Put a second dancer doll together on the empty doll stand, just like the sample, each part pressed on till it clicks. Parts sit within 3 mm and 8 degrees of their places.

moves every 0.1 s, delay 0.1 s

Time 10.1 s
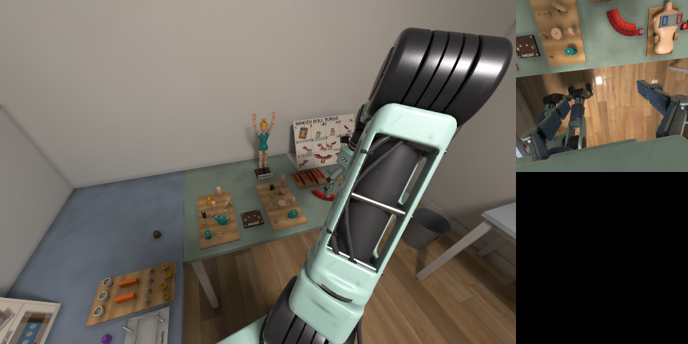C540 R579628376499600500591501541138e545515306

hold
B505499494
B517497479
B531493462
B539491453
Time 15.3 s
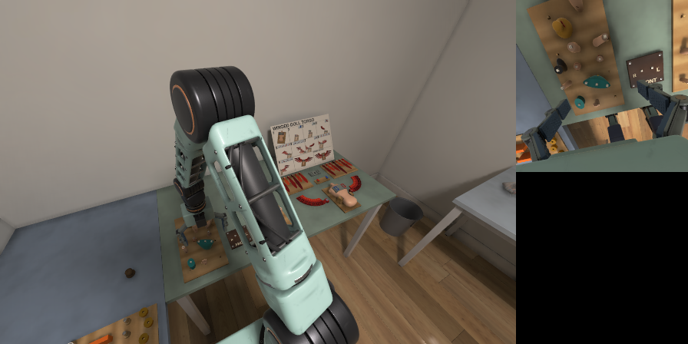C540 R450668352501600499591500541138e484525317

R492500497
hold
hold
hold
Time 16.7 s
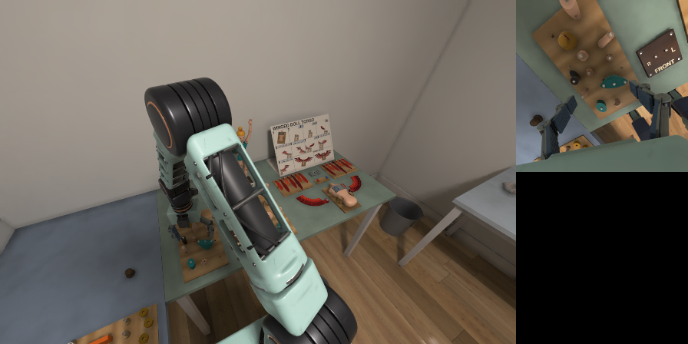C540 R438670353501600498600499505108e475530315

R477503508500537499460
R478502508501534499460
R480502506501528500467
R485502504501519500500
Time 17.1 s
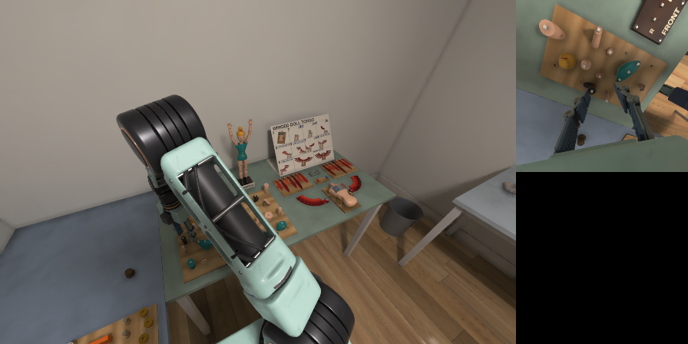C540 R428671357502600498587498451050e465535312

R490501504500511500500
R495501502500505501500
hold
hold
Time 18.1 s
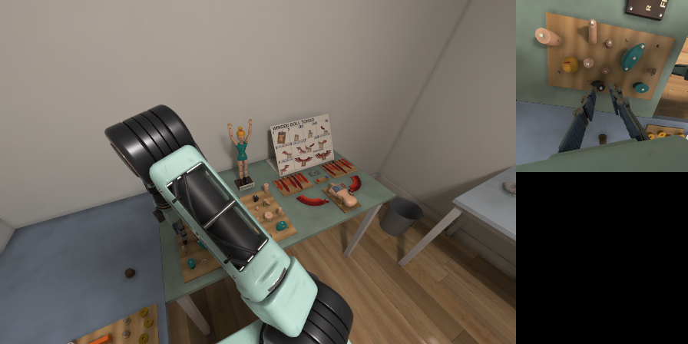C540 R423671358501600498576498435031e462538311

R499517501500498501500
R500518500500499501500
R500515500
R500510500
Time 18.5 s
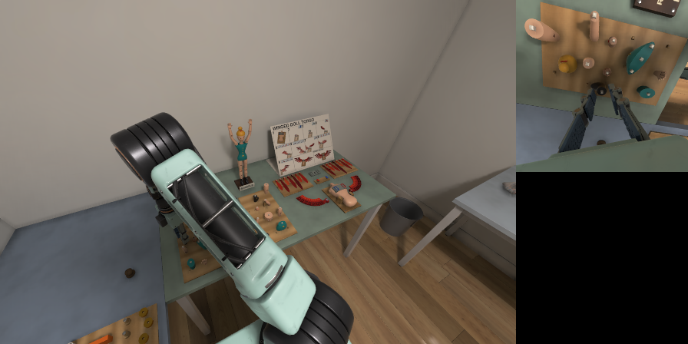C540 R422679358500600498578499437031e460542314

R500504500
hold
R500500500500500500469
hold
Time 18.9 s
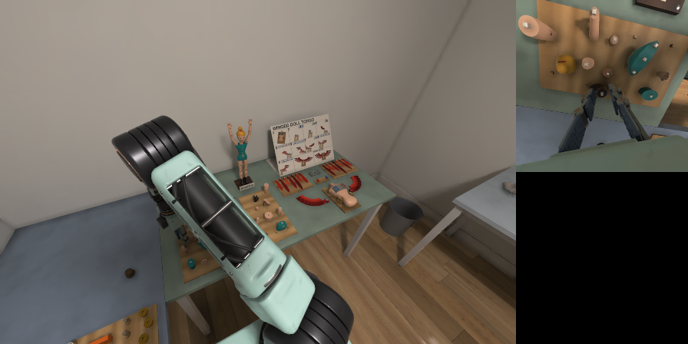C540 R422681358500600498578499437031e459544315

hold
hold
hold
hold
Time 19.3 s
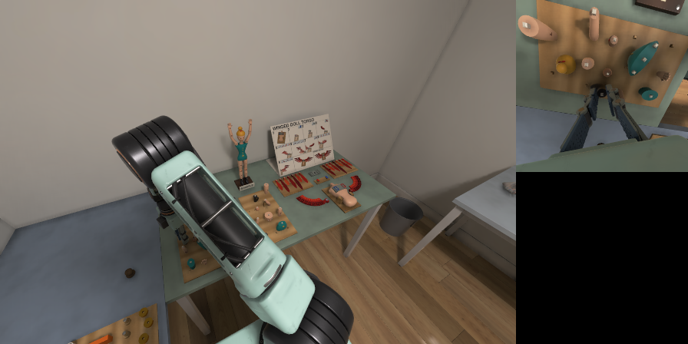C540 R423681358500600498578499437020e459544315

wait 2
R500494500
R502487500501498500500
R508482501501492500500
R514481502500484500500
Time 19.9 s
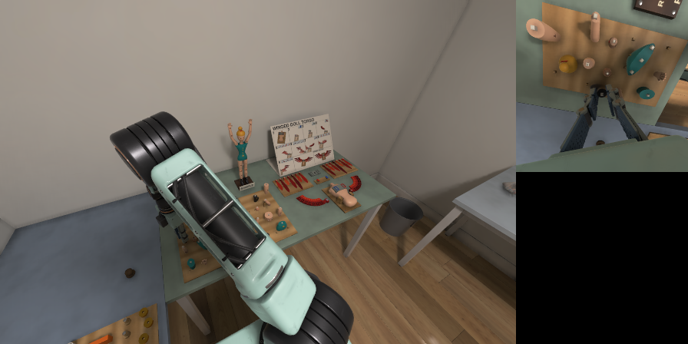C540 R423677358500600499580499440020e460542314

R522484504499474499500
R528490505499466499500e527486513
R531495505500461500500
R530497506500459500500
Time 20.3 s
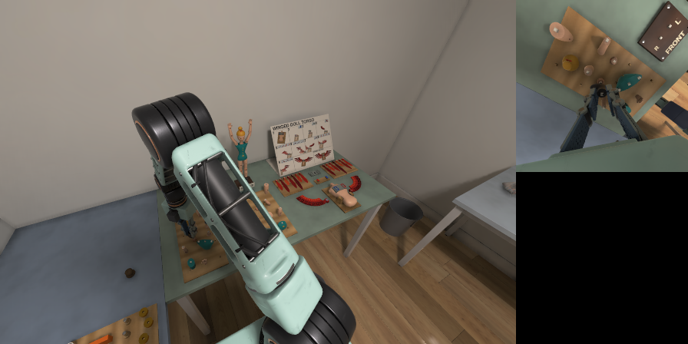C540 R433671360501600499598499478020e469535316

R528498505499459499500
R527498505499459499500
R527498504499458500500
R526498504499458500500
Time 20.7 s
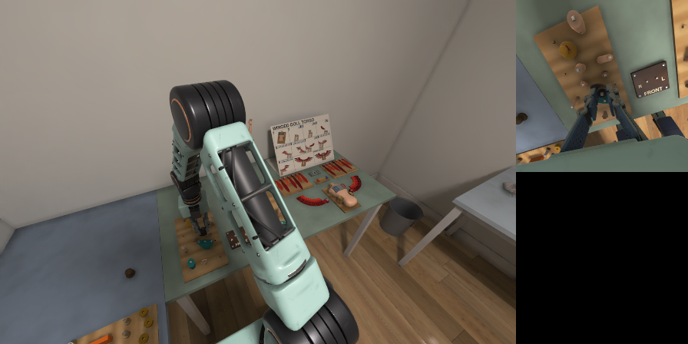C540 R446670362501600499592499540020e481531321

R525499504500460500500
R525499504500459500500
R525498504499459499500
R525498505499459499500
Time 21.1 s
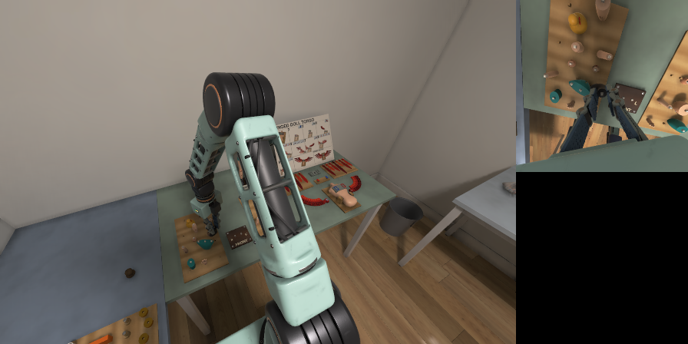C540 R455669363501600499557500582020e492529326

R525499505499460500500
R527499504499460500500
R528499504499460500500
R529499505500460500500
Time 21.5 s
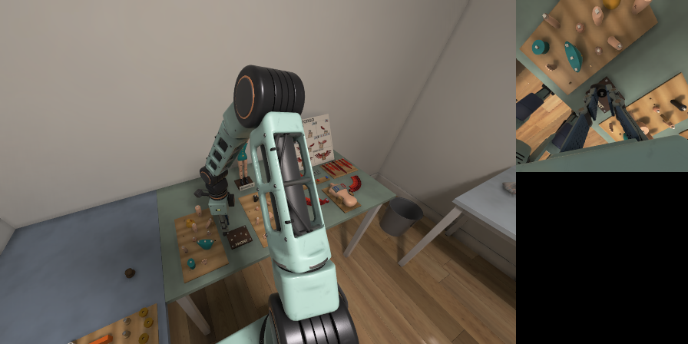C540 R468669365502600499490501600020e504528329

R528499505500465500500
R526499504499470500500
R520500503499479500500
R512500502500488500500
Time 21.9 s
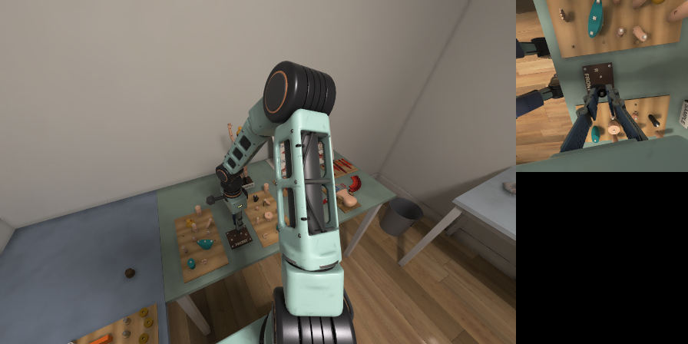C540 R479668367502600499447501585020e516527330

R505500501
R501500500500499500500
hold
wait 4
R500509501
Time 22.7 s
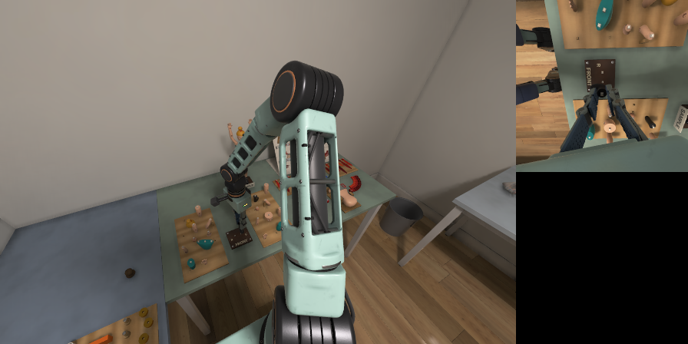C540 R482668368501600499438501578020e519528330

R500519501501499501500
R499521501
R500517500
R500514500
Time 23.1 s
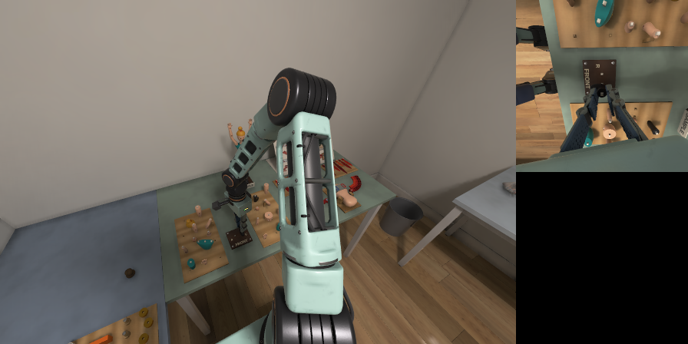C540 R482674368500600500437500578020e518531334

R500512500
R500506500
hold
hold
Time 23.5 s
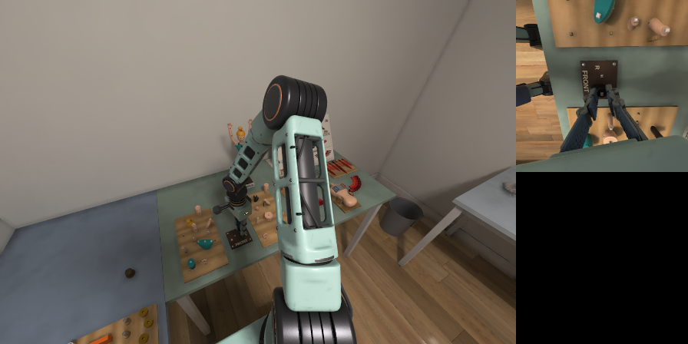C540 R482679368500600500437500578020e516534336

R500500500
R500501500
R500504500
R500507500
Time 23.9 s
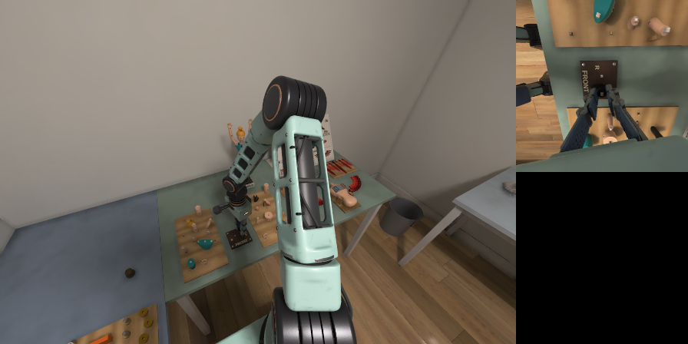C540 R482679368500600500437500578020e516534337

hold
hold
R500502500
R500498500e506499499
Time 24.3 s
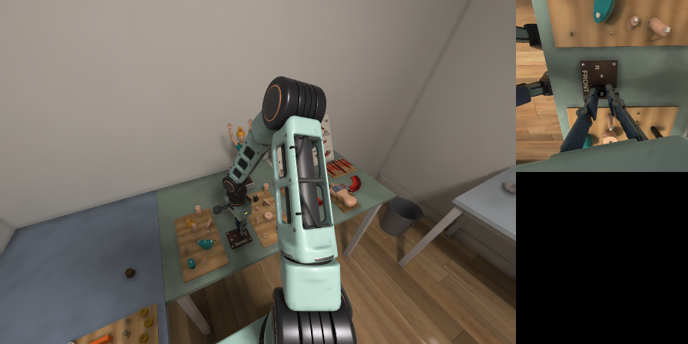C540 R482679368500600500437500578020e516534337

R500497500e505499499
hold
hold
R500497500500500500510
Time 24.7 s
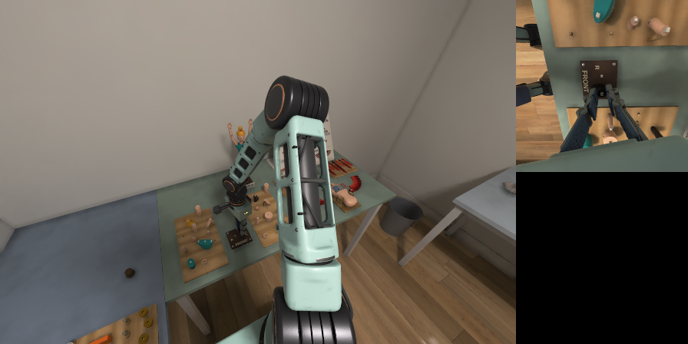C540 R482679368500600500437500578020e517534336

hold
R500497500
hold
hold
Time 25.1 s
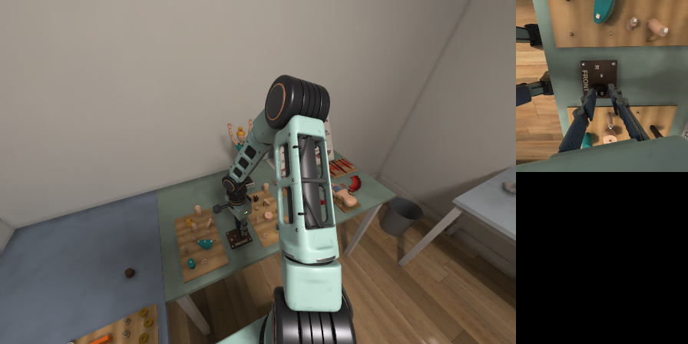C540 R482678368500600500437500578030e517534336

hold
R500494500
R501487501500501500500
R502479506500503500500
R503477511500507500500
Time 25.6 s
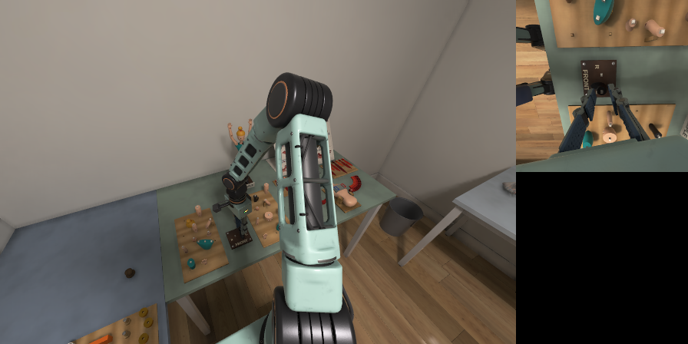C540 R482676368501600500438500578030e518532335

R506487519500513500500
R508498527500518500500
R511503536500526500500
R513503541500532500500
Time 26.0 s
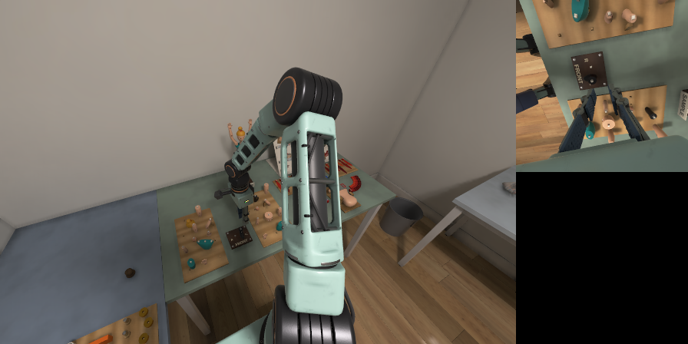C540 R485670376501600500453500588030e521531334

R514502543500536500500
R514502544500538500500
R514501544501538500500
R513501543501536500500
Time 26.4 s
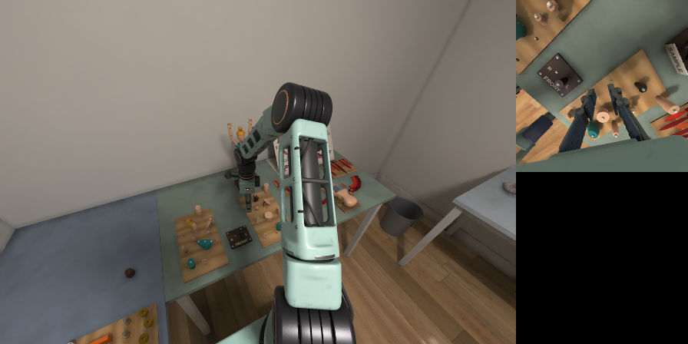C540 R490671392501600499497501600030e520539340

R512500540501531500500
R511500536501524500500
R508500526501516500500
R505500516501509499500
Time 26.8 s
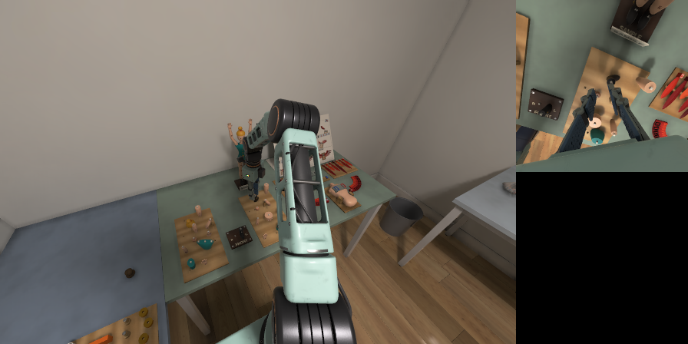C540 R496671412500600498550501587030e518548346

R503500508501504499500
hold
R500500500
hold
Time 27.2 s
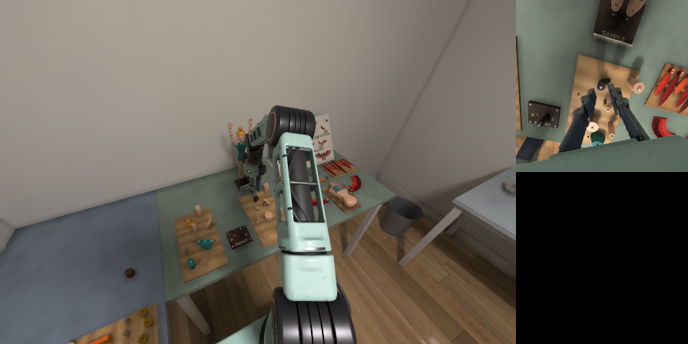C540 R497671417501600499557500582030e517551348

hold
hold
hold
R499506500
R499512499500499500500
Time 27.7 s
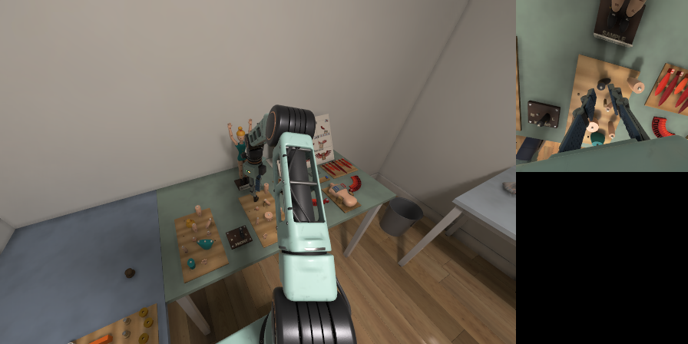C540 R497671417501600499557500582030e517550348

R499517499
R500518500
R500515501
R500510500
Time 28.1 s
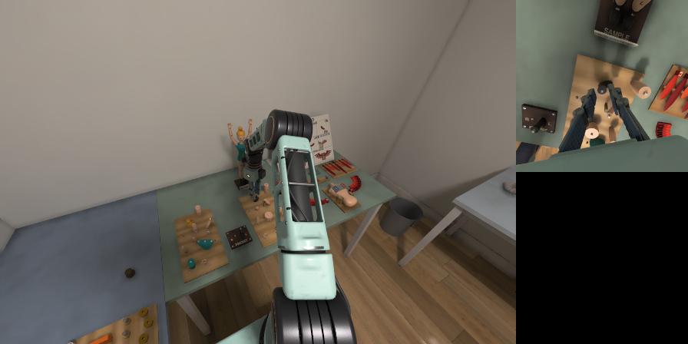C540 R497678417501600499556500583030e517554350

hold
hold
R500500500
R500500500500500500470
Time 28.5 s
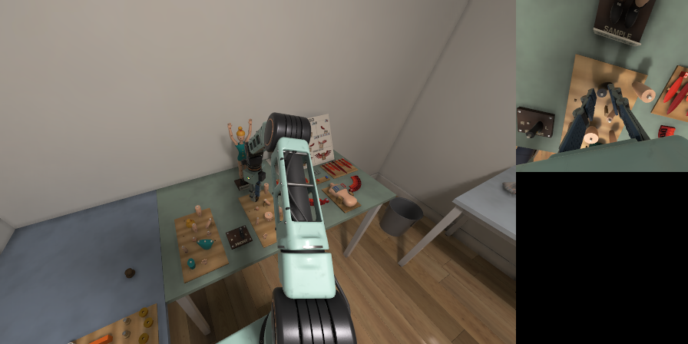C540 R497680417501600499556500583030e517556350

hold
hold
hold
hold
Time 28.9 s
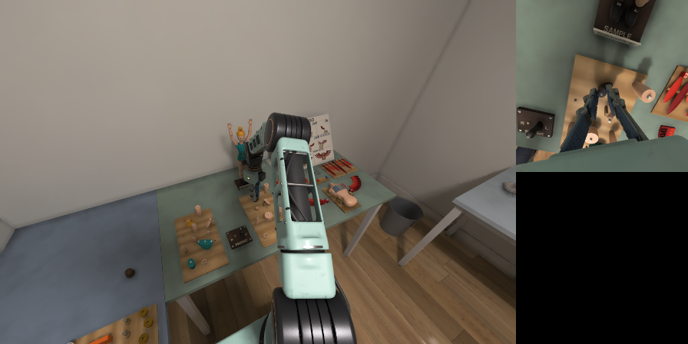C540 R497680417501600499556500583020e517556350

hold
R500495499
R499488497500501500500
R496482490500507500500
R492480482500515500500
